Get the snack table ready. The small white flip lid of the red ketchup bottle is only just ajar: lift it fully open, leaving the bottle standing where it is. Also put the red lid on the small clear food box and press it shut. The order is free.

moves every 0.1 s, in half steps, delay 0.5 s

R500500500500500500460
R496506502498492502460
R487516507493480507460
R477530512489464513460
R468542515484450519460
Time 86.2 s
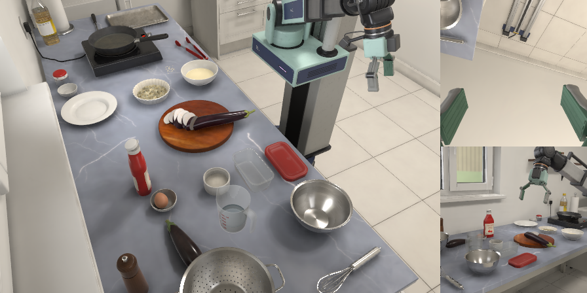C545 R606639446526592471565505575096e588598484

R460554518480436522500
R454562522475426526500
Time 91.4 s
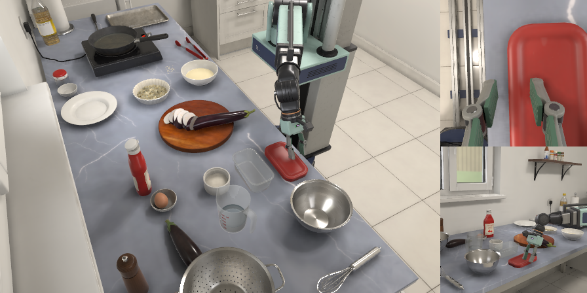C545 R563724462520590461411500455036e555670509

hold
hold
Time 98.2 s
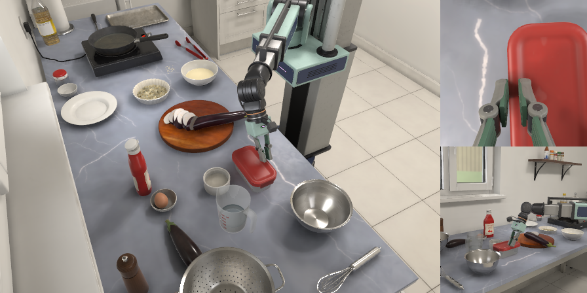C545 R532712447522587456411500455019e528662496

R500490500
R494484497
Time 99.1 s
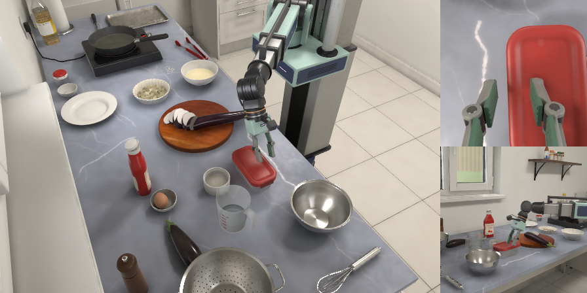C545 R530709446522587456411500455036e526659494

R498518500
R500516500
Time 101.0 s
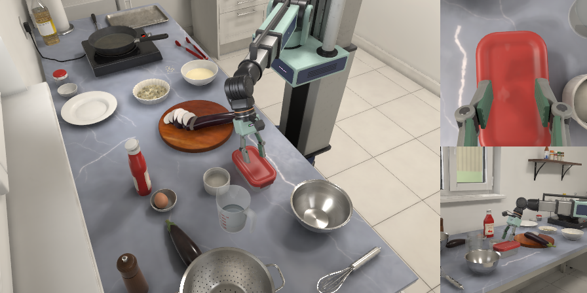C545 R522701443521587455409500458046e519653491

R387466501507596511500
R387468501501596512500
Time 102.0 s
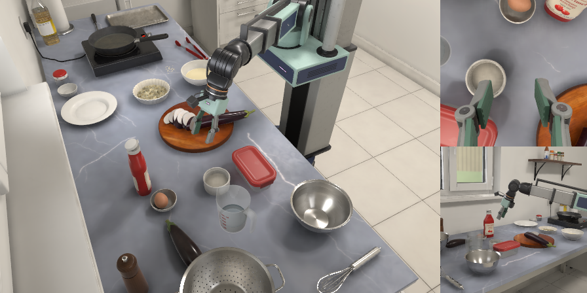C545 R477680443463589475435494576046e508634480

R451504487
R477502492
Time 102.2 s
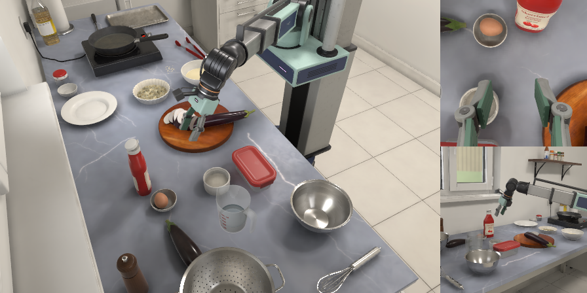C545 R466677443452585480456497590046e504633477

R490502497
hold
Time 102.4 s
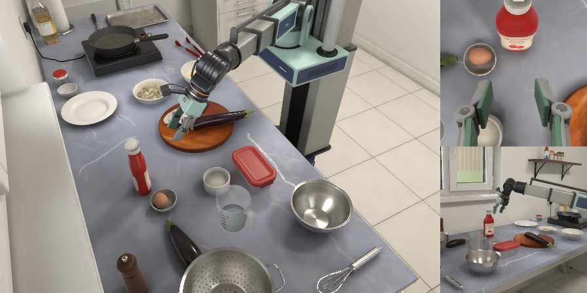C545 R457677441446583482468500595046e499634473

hold
hold
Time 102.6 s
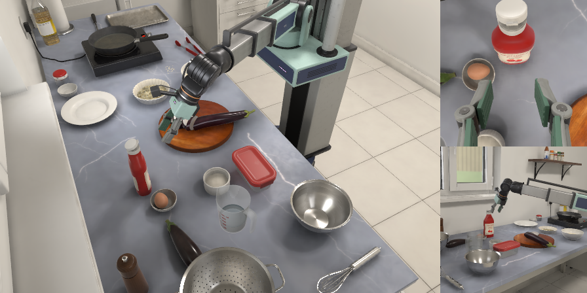C545 R451677440445582483470500595046e495634471

R475510494498498500460
R451518487498496500460
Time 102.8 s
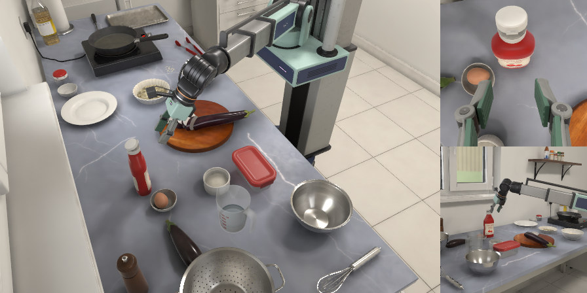C545 R451677439445582483469500595046e494634471

R439522482500498500460
R447518483
R461512486500500500500
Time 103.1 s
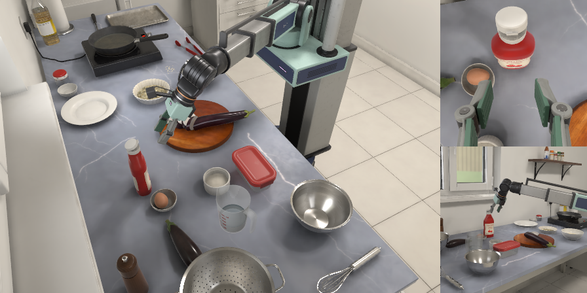C545 R451677440445582483469500595046e494635471

R469506491500500500460
R479502492500500500476
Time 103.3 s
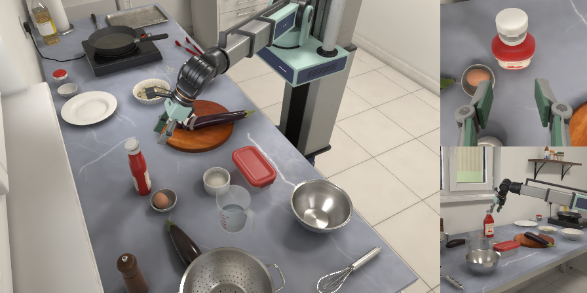C545 R446679438446582481468500595046e490636471

R484494494
R488488495
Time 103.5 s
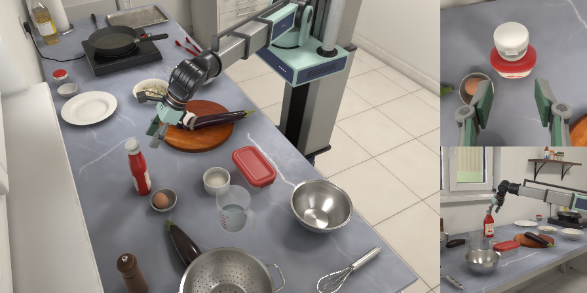C545 R442680437446582482468500595043e486637469

R488480497
R484476494500500498500
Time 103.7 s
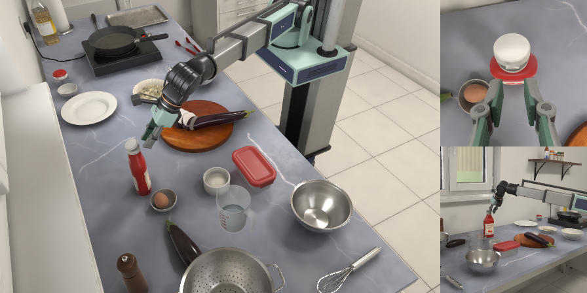C545 R439681436446582482468500595002e483638468

R480474494500500496500
R473474491501500492500
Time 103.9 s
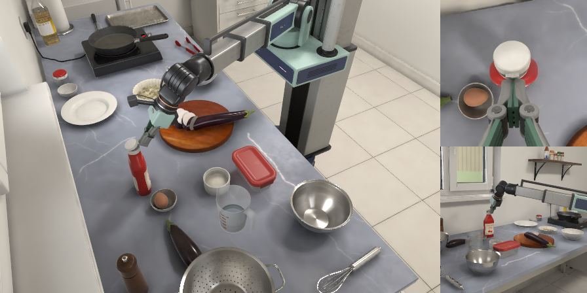C545 R438681436446582482468500595000e482638467

R469478489503500490500
R463482488505500488500
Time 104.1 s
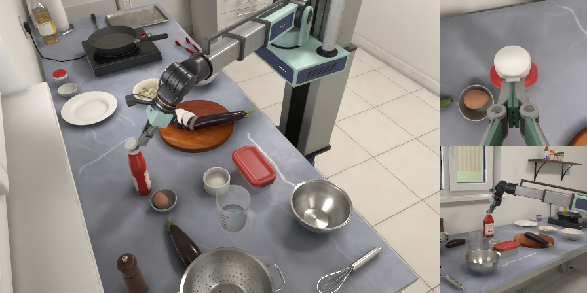C545 R437679435446582482468500595000e481636467

R461490486505500486500
R461498486506500484500
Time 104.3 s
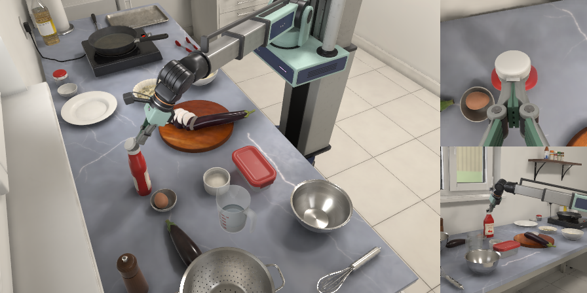C545 R435677435446582482468500595000e479634466

R463504488506500484500
R467512489506500484500
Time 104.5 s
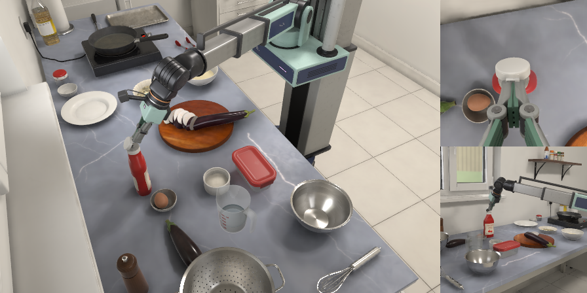C545 R432675434449584482468501595000e475631465

R473514491503500486500
R478516494503500490500
